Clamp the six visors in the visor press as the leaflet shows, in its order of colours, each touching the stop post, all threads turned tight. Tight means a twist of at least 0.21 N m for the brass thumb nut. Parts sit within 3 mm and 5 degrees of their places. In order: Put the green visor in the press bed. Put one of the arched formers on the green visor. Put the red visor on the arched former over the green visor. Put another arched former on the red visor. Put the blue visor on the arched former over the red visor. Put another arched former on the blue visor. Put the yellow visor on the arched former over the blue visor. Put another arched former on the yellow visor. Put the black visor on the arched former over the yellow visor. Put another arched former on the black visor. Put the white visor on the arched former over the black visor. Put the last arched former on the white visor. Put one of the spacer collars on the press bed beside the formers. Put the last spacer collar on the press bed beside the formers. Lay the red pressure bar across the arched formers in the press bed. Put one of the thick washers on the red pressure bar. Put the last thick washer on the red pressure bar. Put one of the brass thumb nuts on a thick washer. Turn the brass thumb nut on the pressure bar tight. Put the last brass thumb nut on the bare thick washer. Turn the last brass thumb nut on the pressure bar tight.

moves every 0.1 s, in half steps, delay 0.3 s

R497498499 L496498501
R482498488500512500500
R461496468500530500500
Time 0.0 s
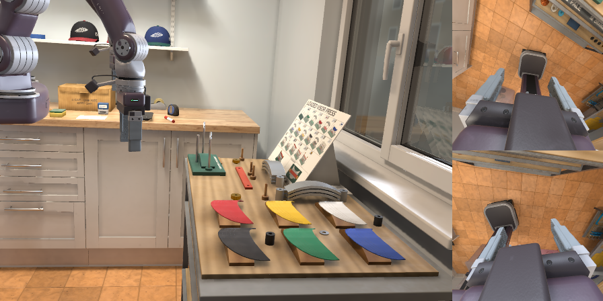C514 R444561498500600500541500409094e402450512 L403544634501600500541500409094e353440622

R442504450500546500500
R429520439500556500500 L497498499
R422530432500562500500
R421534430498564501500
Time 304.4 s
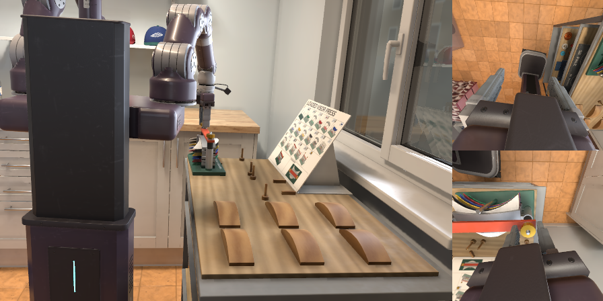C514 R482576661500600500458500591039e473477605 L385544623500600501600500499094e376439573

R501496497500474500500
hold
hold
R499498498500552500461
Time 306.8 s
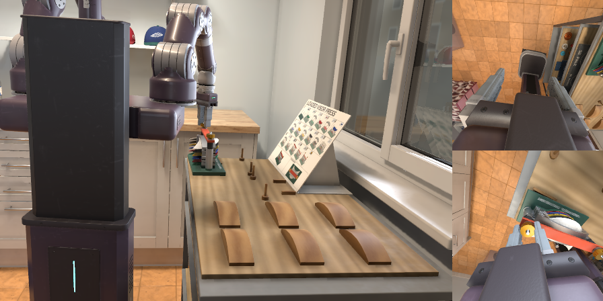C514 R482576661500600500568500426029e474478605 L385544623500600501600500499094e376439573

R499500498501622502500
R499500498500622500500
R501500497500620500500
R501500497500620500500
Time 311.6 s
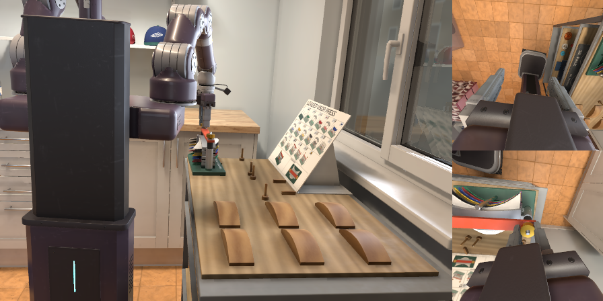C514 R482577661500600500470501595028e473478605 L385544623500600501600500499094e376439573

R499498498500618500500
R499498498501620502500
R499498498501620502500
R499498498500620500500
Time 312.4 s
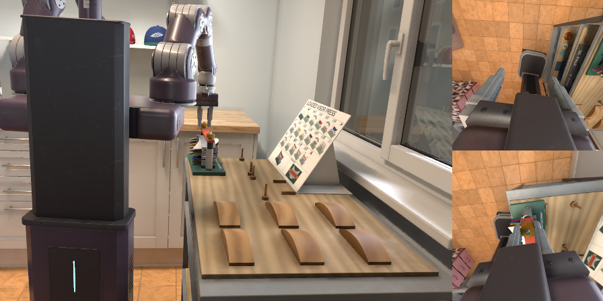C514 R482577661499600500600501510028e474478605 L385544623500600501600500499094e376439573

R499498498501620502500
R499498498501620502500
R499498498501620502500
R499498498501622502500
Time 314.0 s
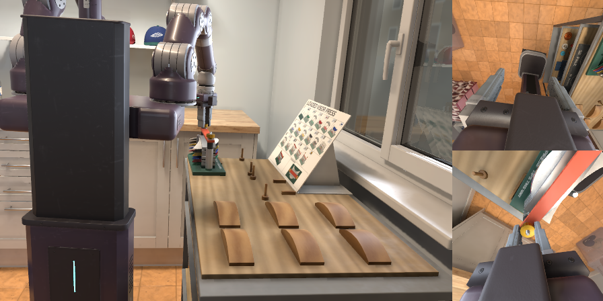C514 R482577661500600501440501420029e473478605 L385544623500600501600500499094e376439573

hold
R501498497500502500500
hold
R501498497500502500513
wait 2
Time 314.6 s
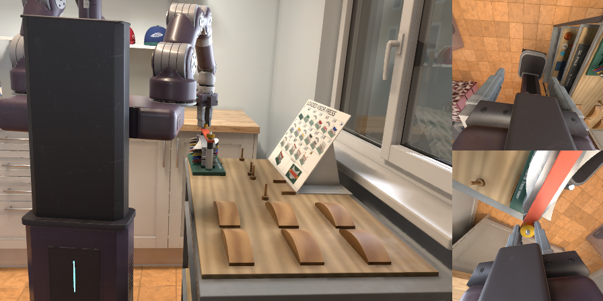C514 R482577661500600501431500427029e474478605 L385544623500600501600500499094e376439573

R499498498
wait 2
R499462498
R499424496
R498402482
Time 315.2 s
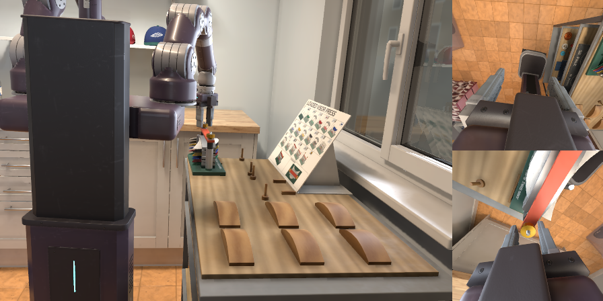C514 R482577661500600501431500428042e474478605 L385544623500600501600500499094e376439573

R495400467
R490406444
R489420427
R490438429
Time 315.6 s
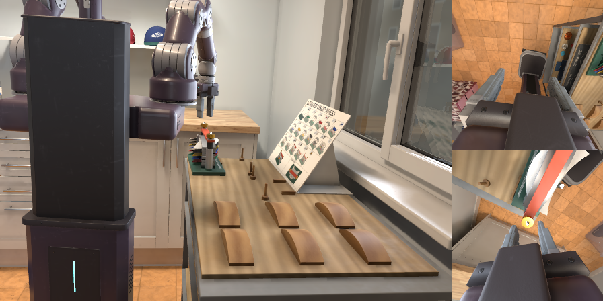C514 R482564660500600501431501428042e473470600 L385544623500600501600500499094e376439573

R493452444
R496474469
hold
hold
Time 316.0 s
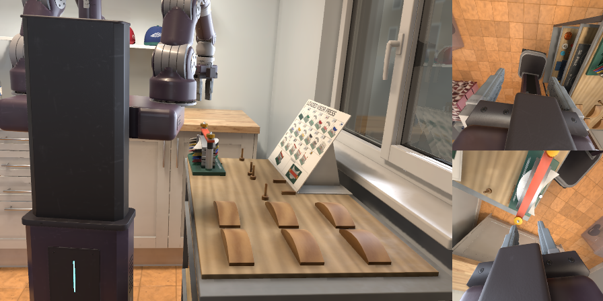C514 R480547647500600502431501428042e471455587 L385544623500600501600500499094e376439573

R501498497
R499496496
hold
hold
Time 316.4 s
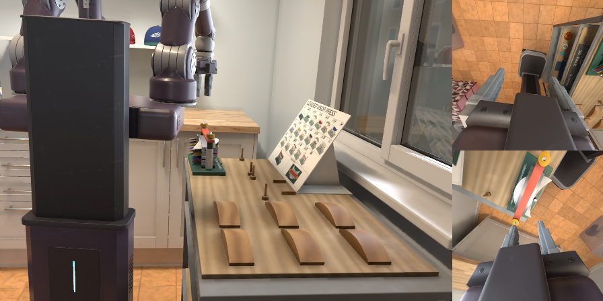C514 R480544644500600501431500428042e470452584 L385544623500600501600500499094e376439573

hold
hold
hold
hold
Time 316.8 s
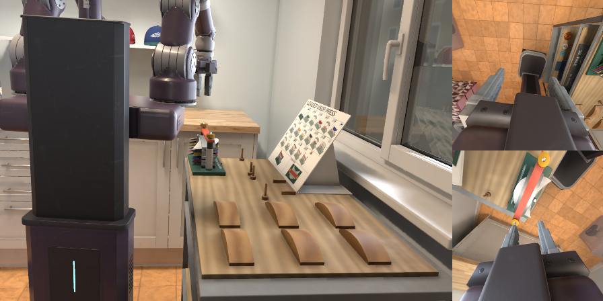C514 R480544643500600501431500428042e470452583 L385544623500600501600500499094e376439573

hold
hold
hold
hold
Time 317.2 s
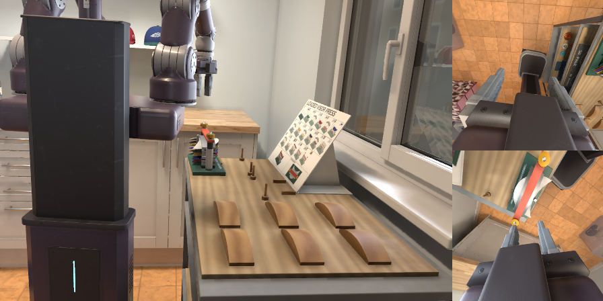C514 R480544644500600500431500428042e470452583 L385544623500600501600500499094e376439573

hold
hold
hold
hold
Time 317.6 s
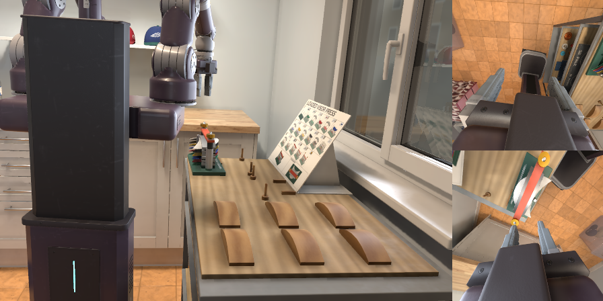C514 R480544644500600501431500428042e470452583 L385544623500600501600500499094e376439573

done
